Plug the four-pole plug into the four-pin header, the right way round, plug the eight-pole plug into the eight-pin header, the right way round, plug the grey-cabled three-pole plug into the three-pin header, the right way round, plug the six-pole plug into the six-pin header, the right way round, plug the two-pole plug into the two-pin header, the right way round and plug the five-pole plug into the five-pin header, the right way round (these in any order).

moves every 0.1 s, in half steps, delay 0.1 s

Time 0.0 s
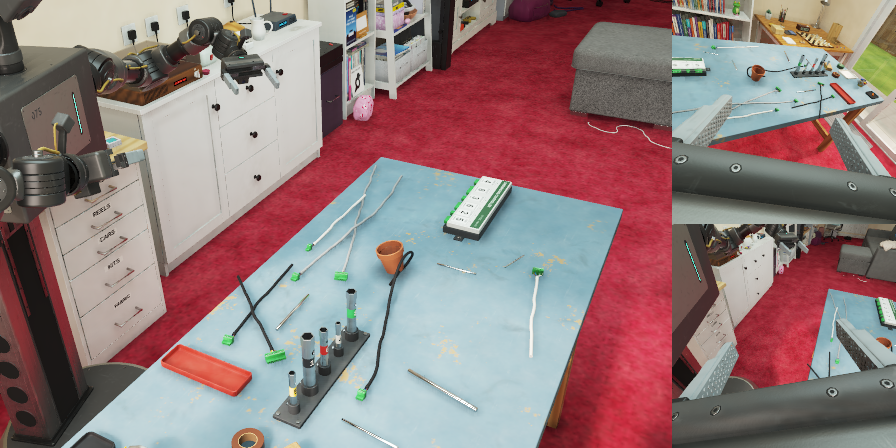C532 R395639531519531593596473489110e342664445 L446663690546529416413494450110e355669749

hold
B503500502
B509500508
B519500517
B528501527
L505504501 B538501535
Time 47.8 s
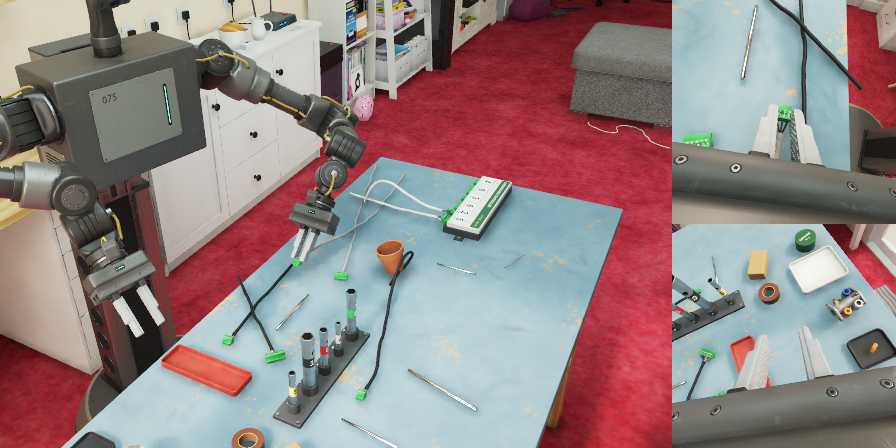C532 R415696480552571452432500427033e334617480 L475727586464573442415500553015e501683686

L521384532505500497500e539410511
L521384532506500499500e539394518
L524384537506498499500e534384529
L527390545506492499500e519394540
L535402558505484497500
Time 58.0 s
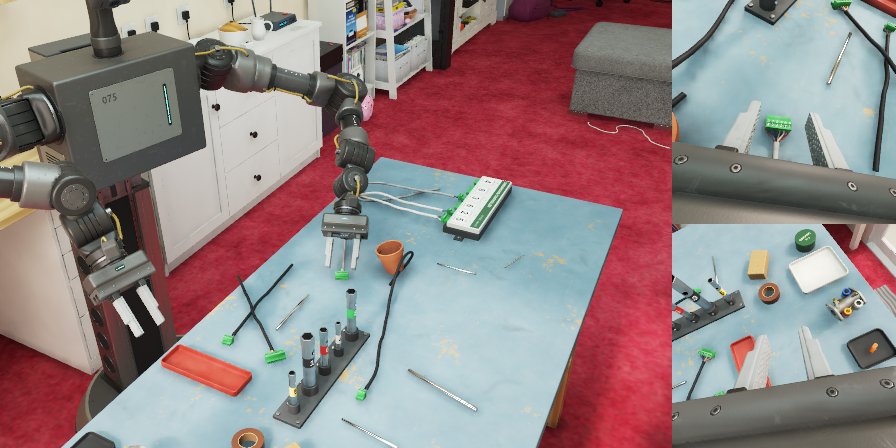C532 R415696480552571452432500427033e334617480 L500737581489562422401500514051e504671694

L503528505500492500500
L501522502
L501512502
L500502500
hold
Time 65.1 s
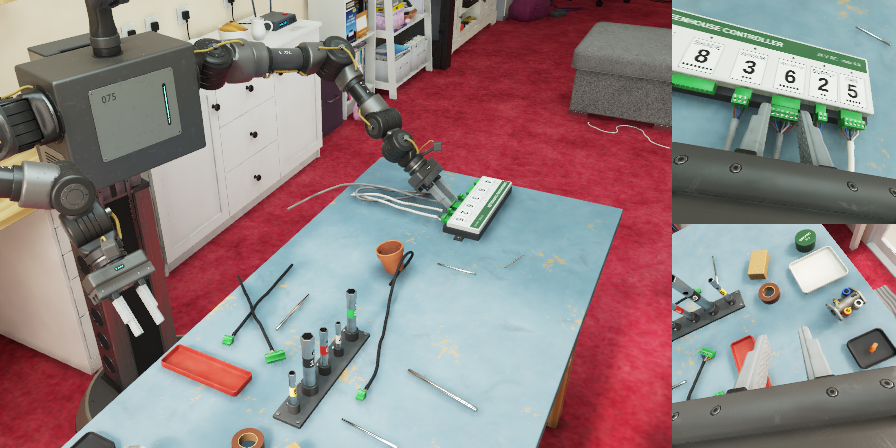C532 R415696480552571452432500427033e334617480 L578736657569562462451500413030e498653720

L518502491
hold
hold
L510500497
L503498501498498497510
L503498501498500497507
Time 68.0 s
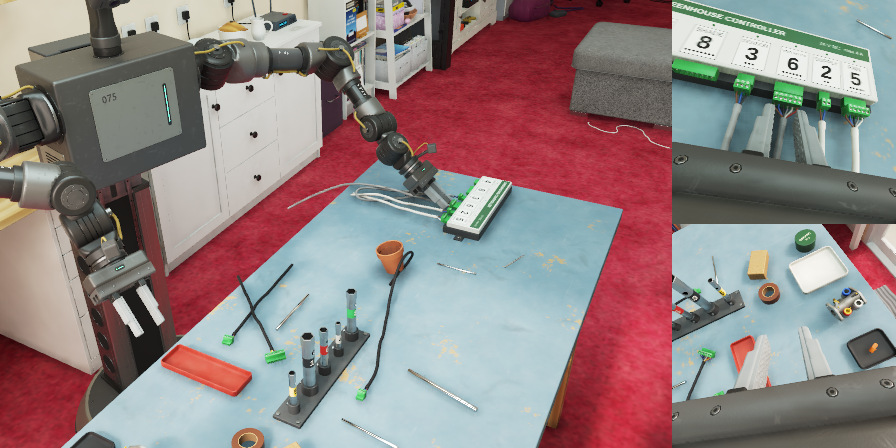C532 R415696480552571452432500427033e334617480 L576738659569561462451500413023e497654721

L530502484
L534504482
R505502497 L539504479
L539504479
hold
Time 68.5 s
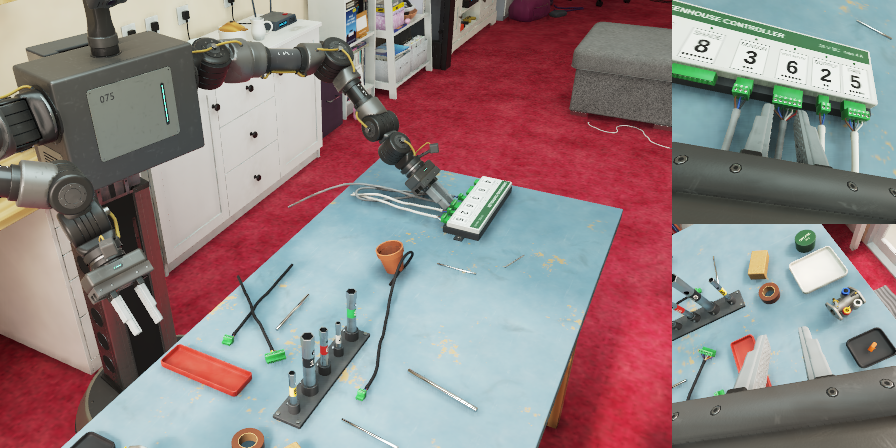C532 R414695480552570452432500427033e334617480 L577738658569561461451500413023e497654720

L507508496500500500497 B500500500
L507510496
L507512496
R504502500 L508508498
hold
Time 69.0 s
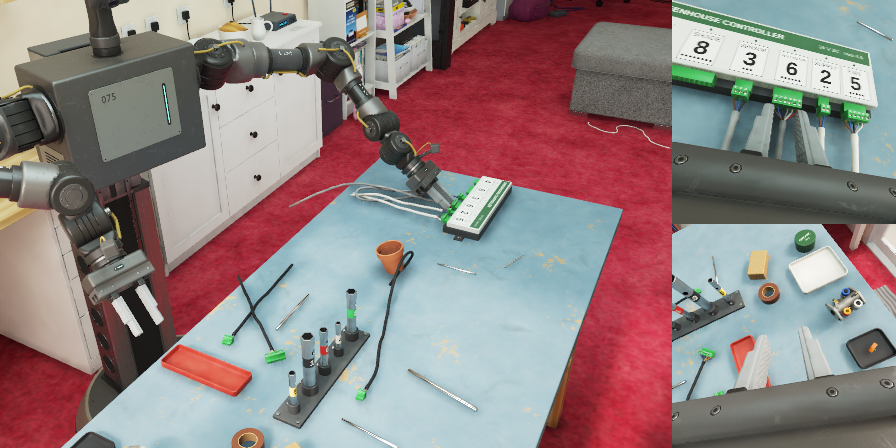C532 R415696480552571452432500427033e334617480 L577738658569561462451500413024e497654720

hold
L503508501
L496508505
L492508507501500502500
L492508507501500502516
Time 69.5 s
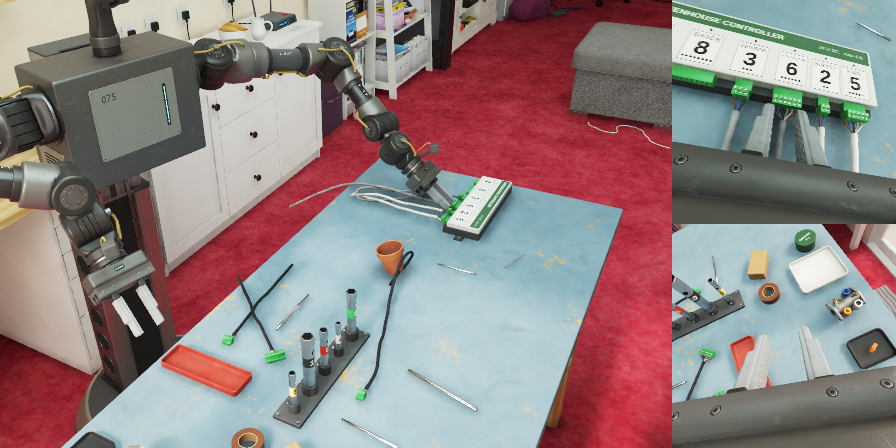C532 R415696480552571452432500427033e334617480 L577738658569561461451500413023e497654721

L496504505
hold
L498500501
hold
hold
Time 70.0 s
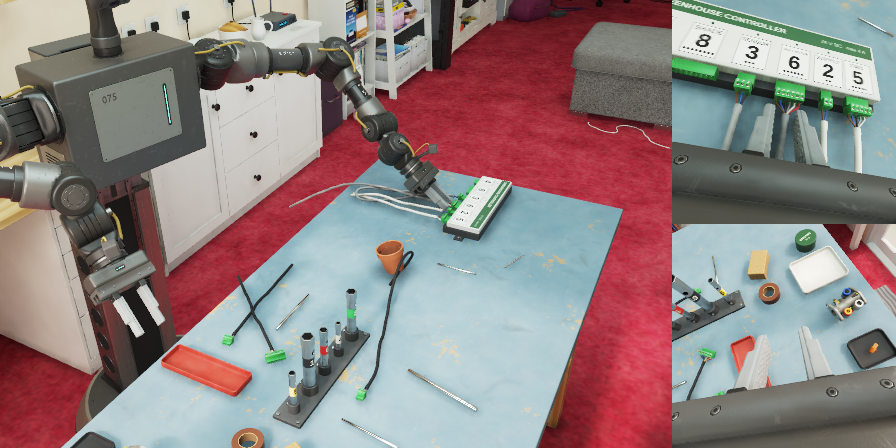C532 R416696480552571452432500427033e334617480 L576739659569562461451500413022e496654721

hold
L501500497
hold
hold
hold
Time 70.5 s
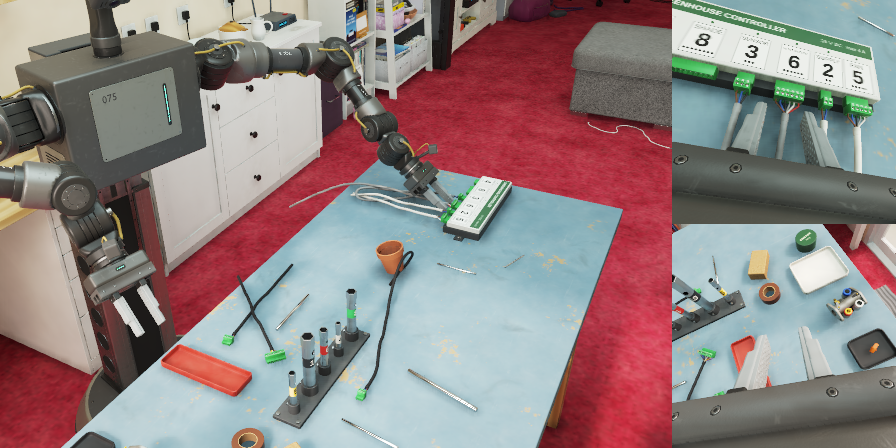C532 R416696480552571452432500427033e334617480 L576739659569562462451500413039e496654721

L509492495
L519486489
L524482486
L519488489
L512492493
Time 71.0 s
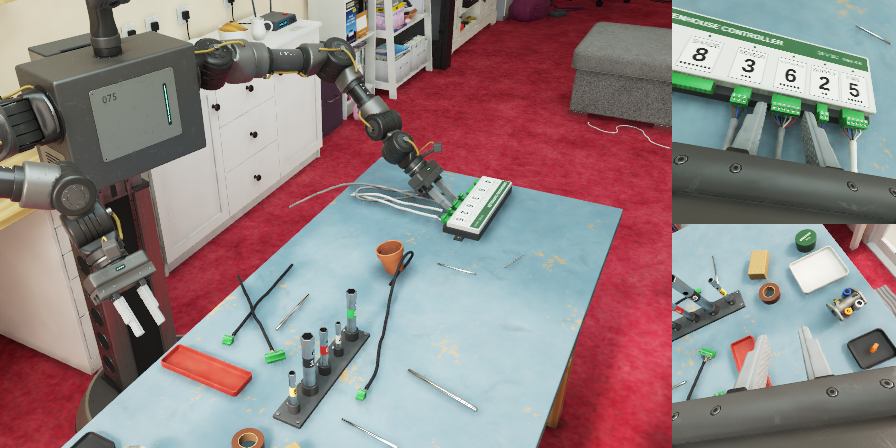C532 R416696480552571452432500427033e334617480 L579737657569562462451500413039e498654719

L507494496
hold
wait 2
L499500498500500500461
hold
hold
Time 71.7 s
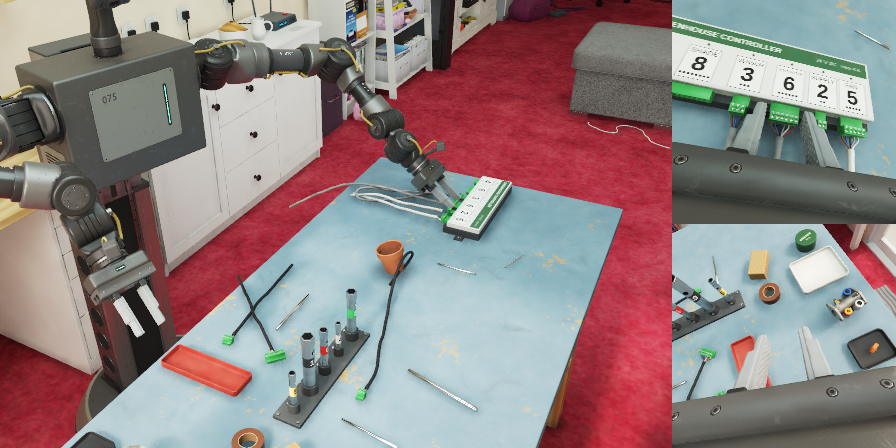C532 R416696480552571452432500427033e334617480 L580736656569562462451500413037e498654719

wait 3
L498500501
L497500502
L495500503
hold
hold
L495500503501500502510
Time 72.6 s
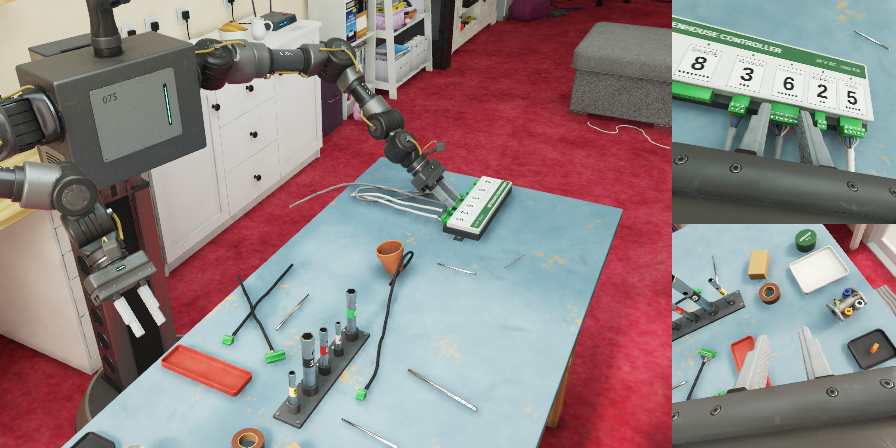C532 R416696480552571452432500427033e334617480 L580736656569561461451500413030e498654719

L495500503501500502508
hold
hold
L498496501
L490476503
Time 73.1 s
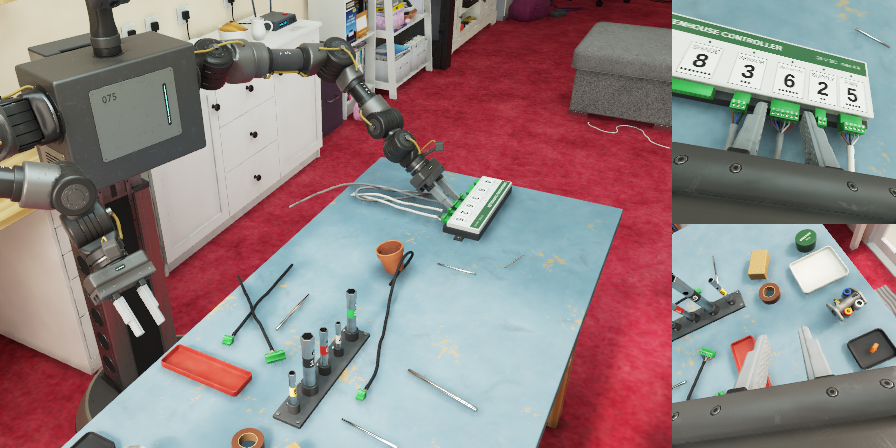C532 R416696480552571452432500427033e334617480 L579736657568562462451500413038e498654720

L478454506500500500503
L459434487500504500500
L442430458500508500504
L436430429501512502500
L432438415501512502504
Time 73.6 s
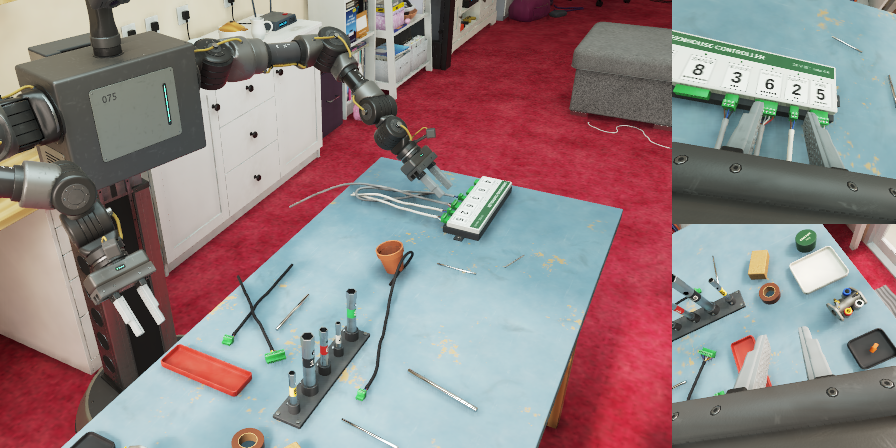C532 R415696480552571452432500427033e334617480 L569722651567562459448500415046e494647726

L435442411501512502500
L433442408501514502504
L434442409501514502500
L433446408502514503503
L430448407502514503500e530494454
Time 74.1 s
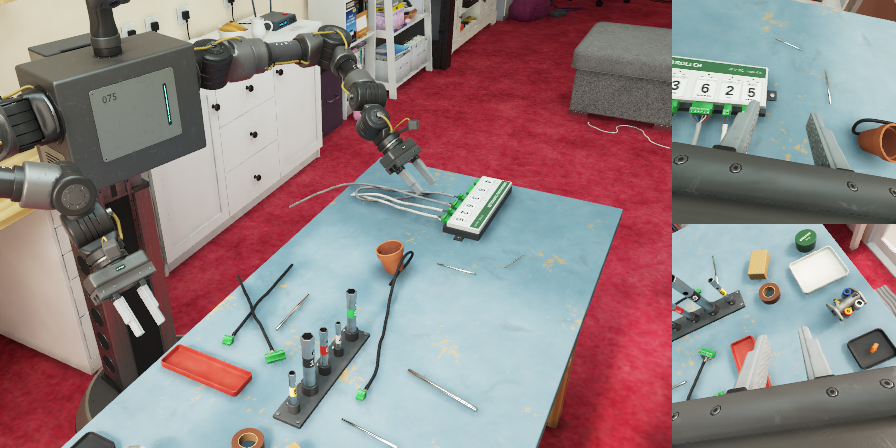C532 R415696480552571452432500427033e334617480 L553708629561563453439500421057e497646722

L432452406503514501500
L429458405501514502500
L427464402501514502504
L428470403502514503500
L426476400504514502500e544492394
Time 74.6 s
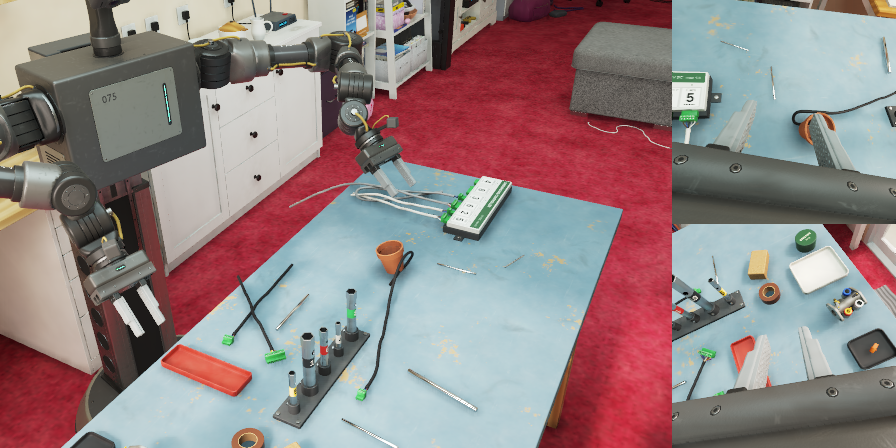C532 R416696480552571452432500427033e335617480 L536698605554565447430500429061e506645705

L423482399504514502500e540486385
L423488399503514501500e533486380
L424494401501514502500
L423498399501516502500
L423500399502516503500
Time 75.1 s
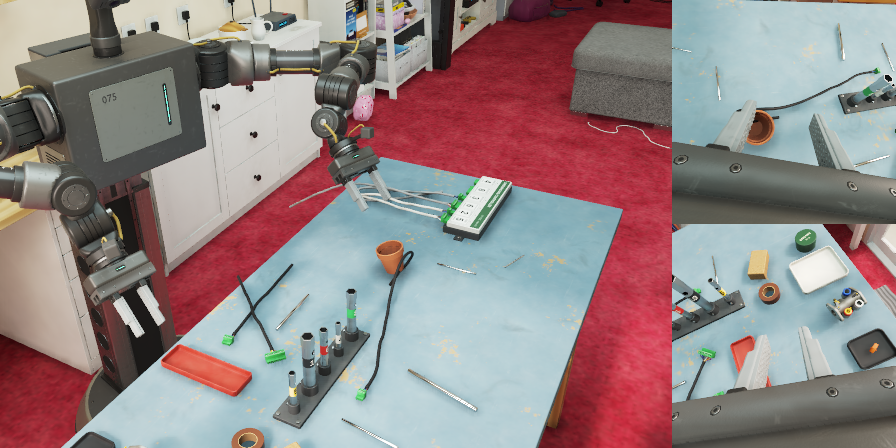C532 R416696480552571452432500427033e334617480 L517695581546566441422500438061e513643677

L423500399504514502500
L423500399503514501500
L423500399503514501500e484490377
L422502402503514501500e478490382
L422502402501514502500e475494389
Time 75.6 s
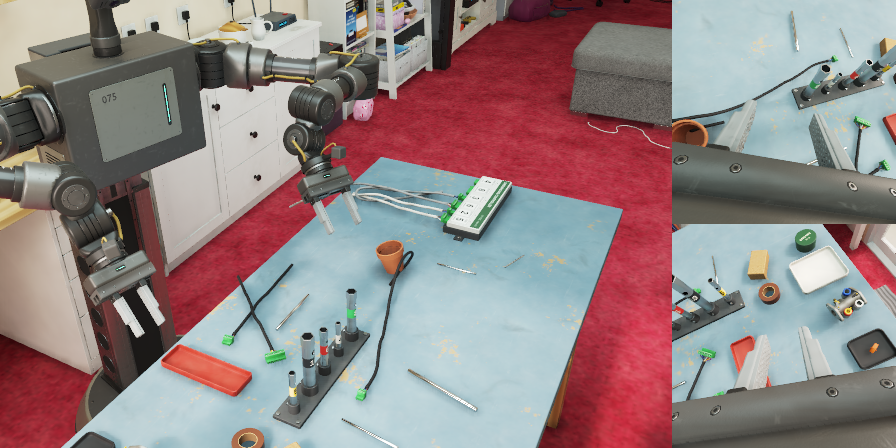C532 R416696480552571452432500427033e335617480 L499696556538569438415501448061e511641646

L422514402501516502500
L425526403501516502500
R500498500 L428542408501514502500
L432558415501512502500
L439574422501512502500
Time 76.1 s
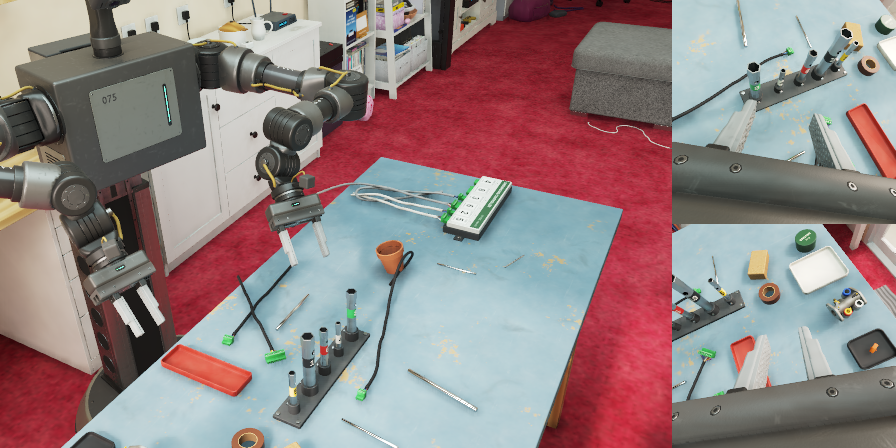C532 R415696480552571452432500427033e334617481 L481703533530570435409500458061e502648624

L443584429500512500500
L448590433500510500500e458556453
L450592437500510500500
L458590446
L465588458500504500500
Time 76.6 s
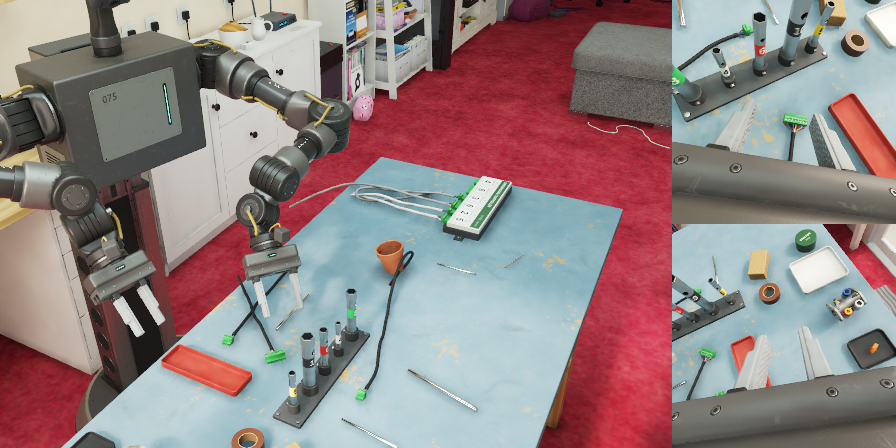C532 R415696480552571452432500427033e334617480 L468725517524571434406500466061e492661612

L478572471
L486554480
L493532492
L499512498
hold
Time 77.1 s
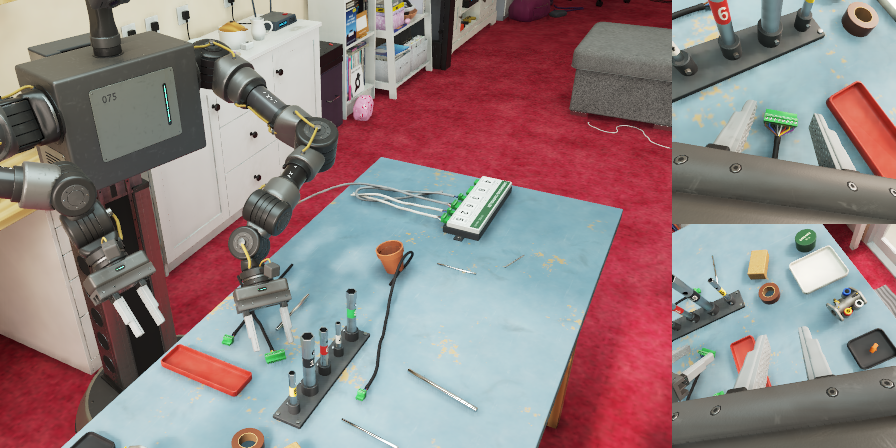C532 R415696480552571452432500427033e334617480 L465736512524571434406500466061e486668608

hold
hold
hold
L500510500
L498520501500498500500
L499526503500496500500
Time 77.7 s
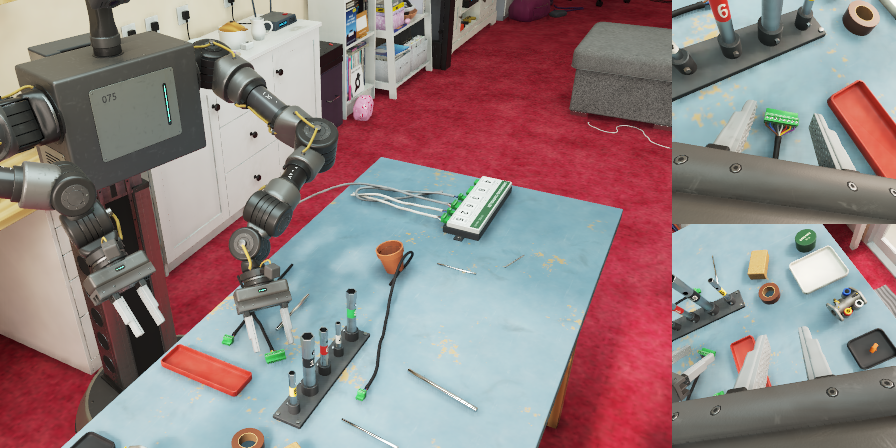C532 R415696480552571452432500427033e334617480 L465738512524571434406500466061e486669608

L501520502
L500512500
L500508500
hold
hold
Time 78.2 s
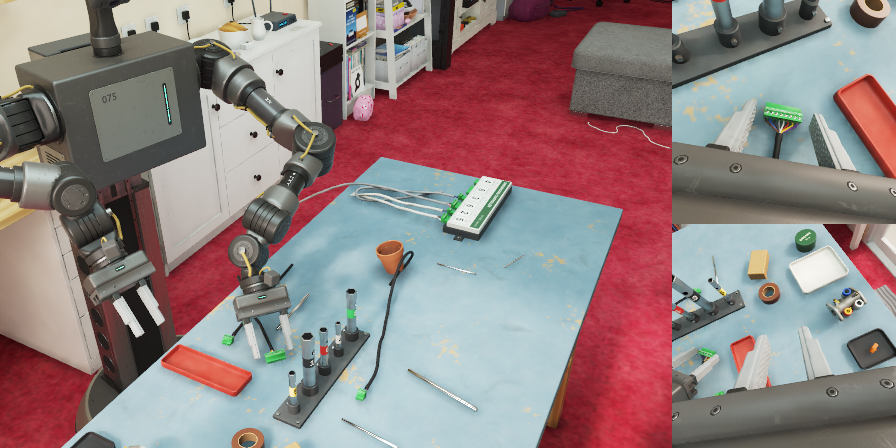C532 R415696480552571452432500427033e334617480 L465741512525571434406500465061e485671608

hold
L500498500500500500460
L500498500500500500460
L500500500500500500460
L498500501500500500460
L498500501500500500460
hold
